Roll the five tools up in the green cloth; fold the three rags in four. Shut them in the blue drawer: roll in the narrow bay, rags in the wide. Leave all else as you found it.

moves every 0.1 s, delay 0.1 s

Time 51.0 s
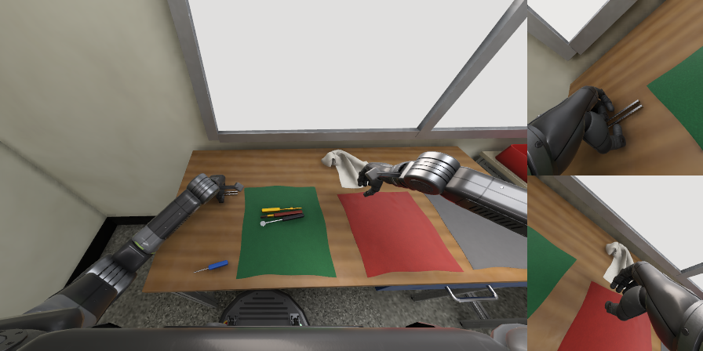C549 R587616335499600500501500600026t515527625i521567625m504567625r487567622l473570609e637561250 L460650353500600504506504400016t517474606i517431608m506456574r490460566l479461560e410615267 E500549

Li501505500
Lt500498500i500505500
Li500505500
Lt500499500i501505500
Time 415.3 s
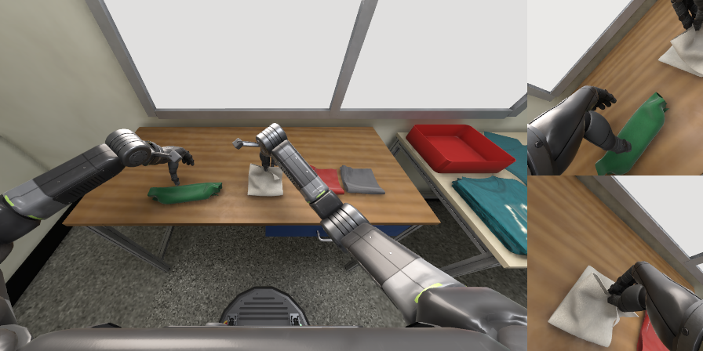C549 R504629372500599487499513599000t514539625i522550626m505550626r487547622l472550609e554601296 L430617354500600500479500402083t515502625i521404626m504405625r488404622l472403606e377572268 E500549

R501516519492500500500e494475517
R501518517493500500500e490476515
R501518515493500500500e487474514
R501515513494500500500e485473512
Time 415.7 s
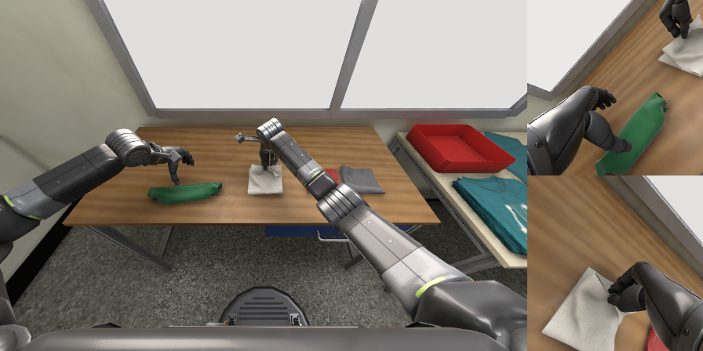C549 R504636379500597476499524597000t514539625i522550626m505549626r487547622l472550609e551592301 L430617354500600500479500402083t515502625i521404626m504405625r488404622l472403606e377572268 E500549

R501512511496501500500e483475510
R501510508497501500500e483479507
R502506505498500500500e484483506
R502502502
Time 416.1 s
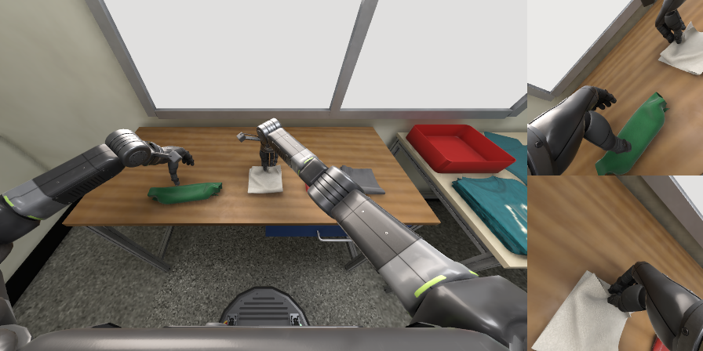C549 R504642383501595469500531595000t514539625i522550626m505549626r487547622l472550609e543580306 L430617354500600500479500402083t515502625i521404626m504405625r488404622l472403606e377572267 E500549

hold
hold
hold
hold
hold
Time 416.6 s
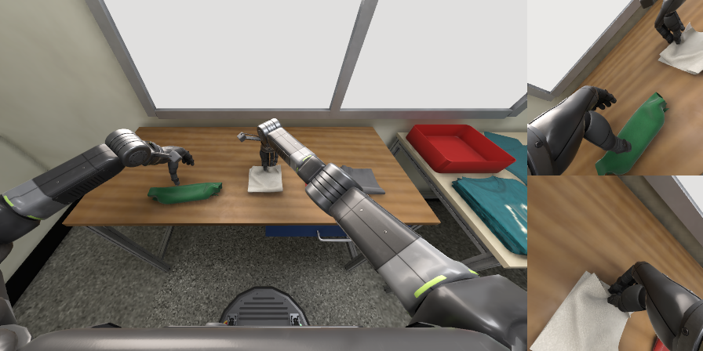C549 R504642384501595469500531595000t514539625i522550626m505549626r487547622l472550609e543580306 L430617354500600500479500402083t515502625i521404626m504405625r488404622l472403606e377572268 E500549

R501499498
R501498497
hold
hold
hold
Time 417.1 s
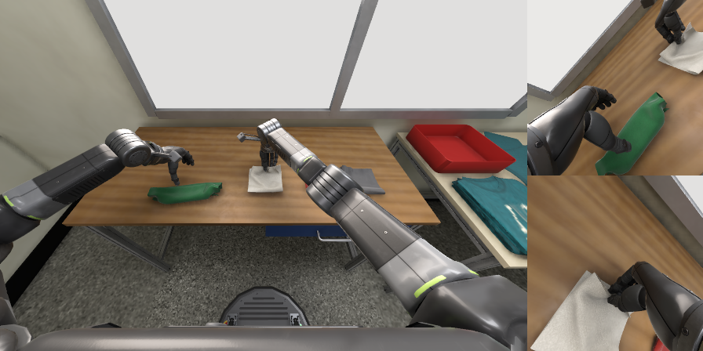C549 R504642383501595469500531595000t514539625i522550626m505549626r487547622l472550609e543581306 L430617354500600500479500402083t515502625i521404626m504405625r488404622l472403606e377572268 E500549

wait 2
R501498499t503523491i497488495m500493496l500500501
Rt502512495i498498499m499501498r499507501l499506501
R501497500t501495498i500511500m499513499r499516501l499516501
R501497500t502485500i501517500m500517500r500519501l501517500e498492503
R501497500t502483500i500518500m501514499r501512499l501515499e498492504
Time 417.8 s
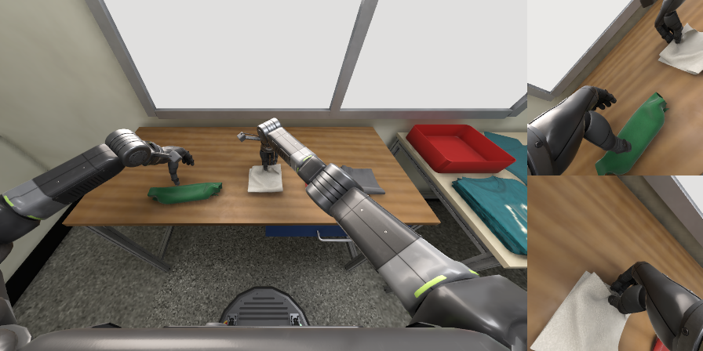C549 R504641384501595469500531595009t515535624i521559626m504560625r487561623l471563610e543579307 L430617354500600500479500402083t515502625i521404626m504405625r488404622l472403606e377572268 E500549

R502498500i500511499m500509500r501508499l502507499e498495503
R501498500t500496500i500503499m500504500r500505499l500505500e498495502
R501497500
hold
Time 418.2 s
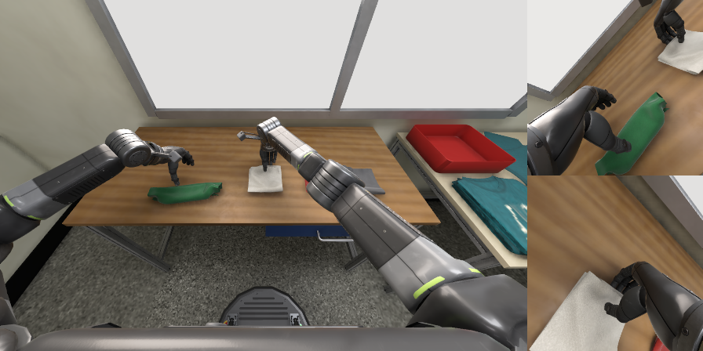C549 R504641384501595469500531595031t515524624i521570625m504569625r487570622l472572609e543577307 L430617354500600500479500402083t515502625i521404626m504405625r488404622l472403606e377572268 E500549

R501498499
R501498499
hold
hold
R501495500
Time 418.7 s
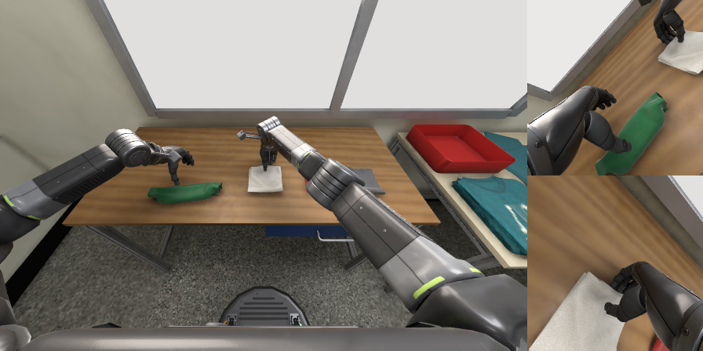C549 R504641385501595469500531595030t515524625i521570625m504569625r487570622l472572610e543577307 L430617354500600500479500402083t515502625i521404626m504405625r488404622l472403606e377572268 E500549

R501491502
R502486505e492481505
R502482506
R507478504502500501500
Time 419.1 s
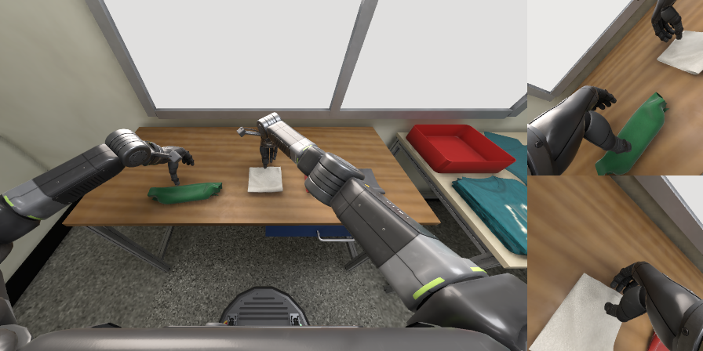C549 R505637387501595469500531595030t515524625i521570625m504569625r487570622l472572610e541573308 L430617354500600500479500402083t515502625i521404626m504405625r488404622l472403606e377572268 E500549

R509480497504500501500
R515481493506501500500e547511502
R516480488508500500500e549508500
R519481485509500500500
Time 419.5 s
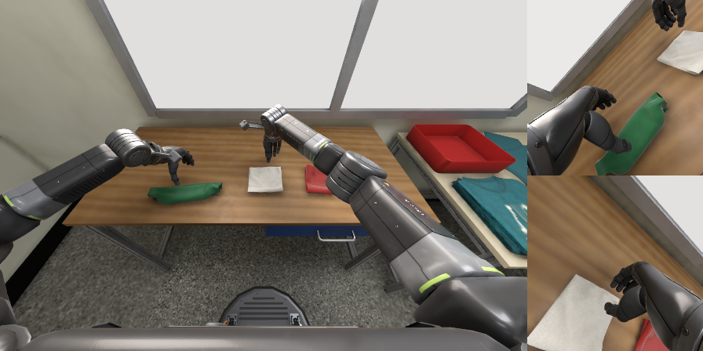C549 R509628386500597476500524597030t515524625i521570625m504569625r487570622l472572610e554574310 L430617354500600500479500402083t515502625i521404626m504405625r488404622l472403606e377572267 E500549

R520484483508500501500
R522488483508500501500e540512490
R524492484507500500500e536512488 L501499499
R526496485506500500500
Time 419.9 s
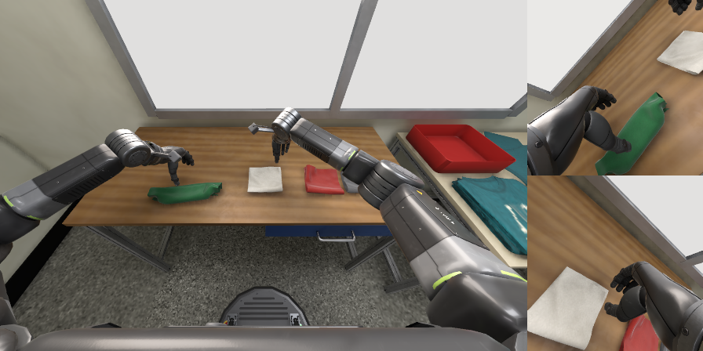C549 R517623380500599489500511599030t515524625i521570625m504569625r487570622l472572610e574578307 L430617354500600500479500402083t515502625i521404626m504405625r488404622l472403606e377572268 E500549

R526497485506500500500
R526498484506500500500
R526498484506500500500
R526498484505500500500
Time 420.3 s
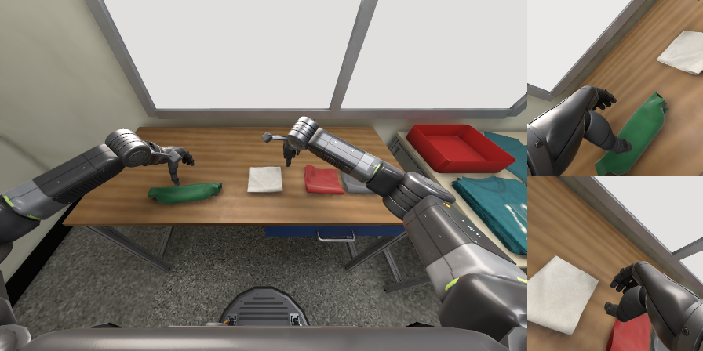C549 R528622374500600499500501600030t515524625i521570625m504569625r487570622l472572610e588582301 L430617354500600500479500402083t515502625i521404626m504405625r488404622l472403606e377572268 E500549

R526498485505500500500
R526498484506500500500
R526498484506500501500
R527498485506500500500
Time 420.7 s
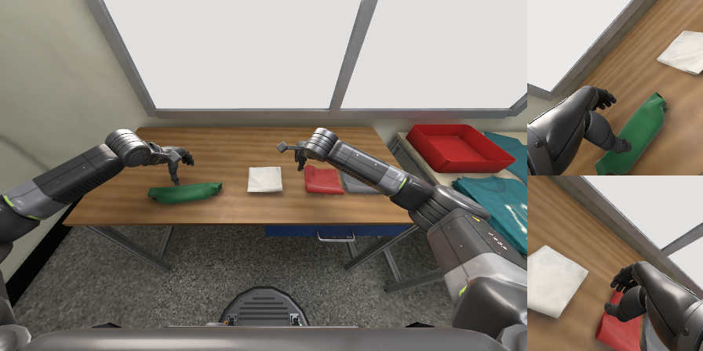C549 R539621368500600508500492600030t515524625i521570625m504569625r487570622l472572610e601584293 L430617354500600500479500402083t515502625i521404626m504405625r488404622l472403606e377572268 E500549

R527499485506500500500
R526499485506500500500e527496477
R526499484506500500500e526494476
R525498484506500500500
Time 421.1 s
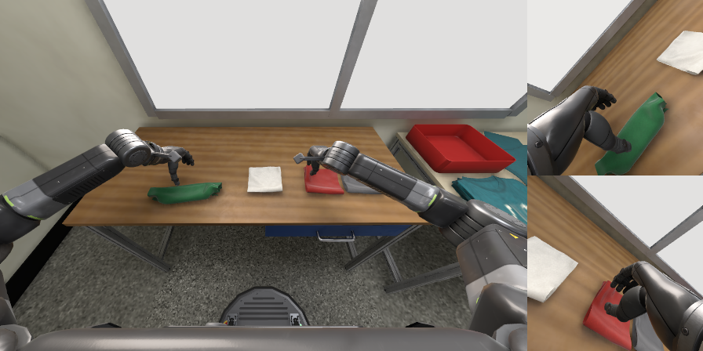C549 R550621362500599517500483599030t515524625i521570625m504569625r487570622l472572610e612583284 L430617354500600500479500402083t515502625i521404626m504405625r488404622l472403606e376572268 E500549

R525498484506500500500
R526499485506500500500
R526498485506500500500
R524498485506500500500
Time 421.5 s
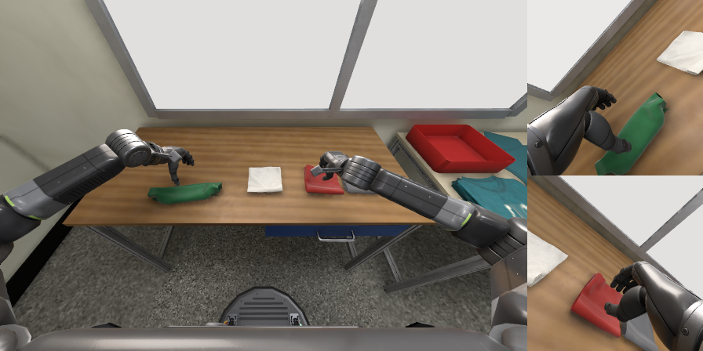C549 R561621356500597526500474597030t515524625i521570625m504569625r487570622l472572610e622581273 L430617354500600500479500402083t515502625i521404626m504405625r488404622l472403606e376572268 E500549

R520498487505499500500
R516499490504500500500
R512499493503500500500
R508499495502500500500
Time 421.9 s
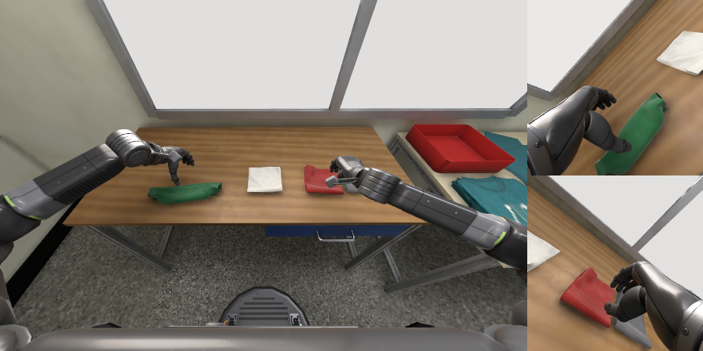C549 R568620352500594533500467594030t515524625i521570625m504569625r487570622l472572610e629578263 L430617354500600500479500402083t515502625i521404626m504405625r488404622l472403606e376572268 E500549

hold
hold
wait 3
R500500500
hold
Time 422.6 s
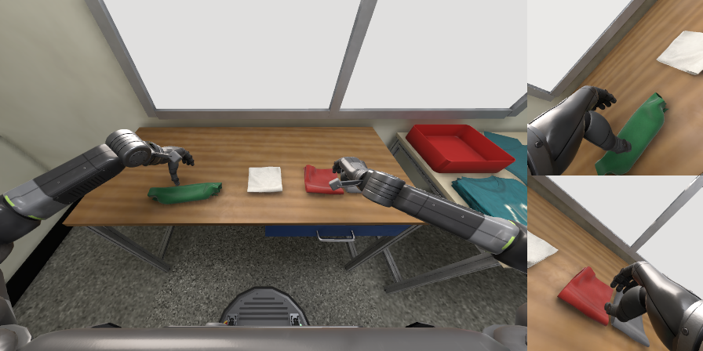C549 R570620351500594534500466594030t515524625i521570625m504569625r487570622l472572610e630577260 L430617354500600500479500402083t515502625i521404626m504405625r488404622l472403606e376572268 E500549

hold
hold
B497500500
R500499500 B487499500
B473498500
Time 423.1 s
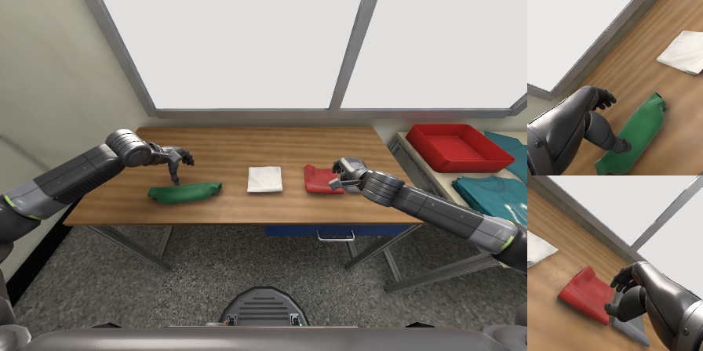C550 R570621351500594533500467594030t515524625i521570625m504569625r487570622l472572610e630577260 L430617354500600500479500402083t515502625i521404626m504405625r488404622l472403606e376572268 E500549

B460498499
B451497499
B446497499
B447497499
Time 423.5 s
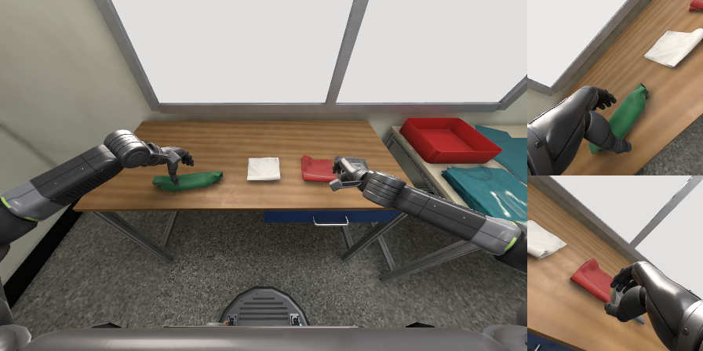C549 R570620350500594534500466594030t515524625i521570625m504569625r487570622l472572610e631576262 L430617353500600500479500402083t515502625i521404626m504405625r488404622l472403606e376572270 E500549

B452497499
B461498499
B474499500
B489499500
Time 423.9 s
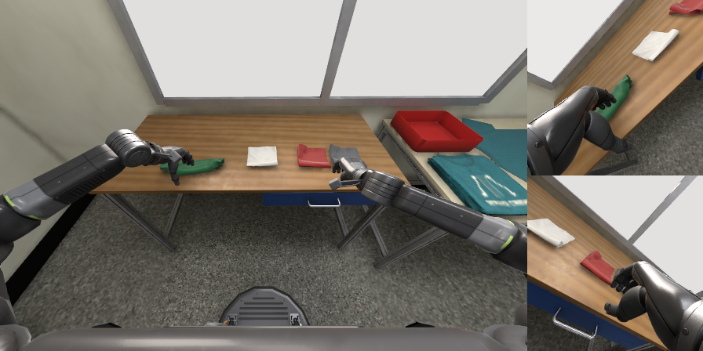C549 R570620352500594534500466594030t515524625i521570625m504569625r487570622l472572610e630577264 L430617355500600501479501402083t515502625i521404626m504405625r488404622l472403606e376572271 E500549

hold
hold
hold
hold
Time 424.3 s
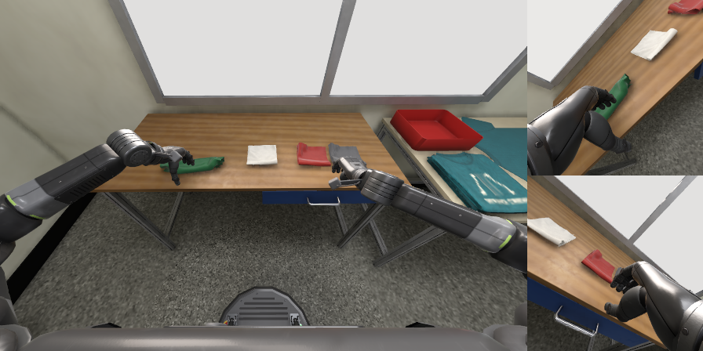C550 R570621352500594533500467594030t515524625i521570625m504569625r487570622l472572610e630577260 L430617354500600500479500402083t515502625i521404626m504405625r488404622l472403606e377572267 E500549

hold
hold
hold
hold
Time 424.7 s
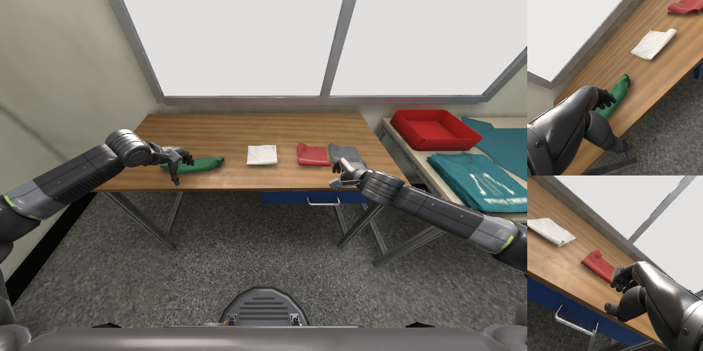C549 R570620352500594534500466594030t515524625i521570625m504569625r487570622l472572610e630577261 L430617354500600500479500402083t515502625i521404626m504405625r488404622l472403606e376572268 E500549

R500504498502500500500t500501500i500499500m500499500r500499500l500499500
R499508495504500500500
R499514491505500500500
R498518489507500500500
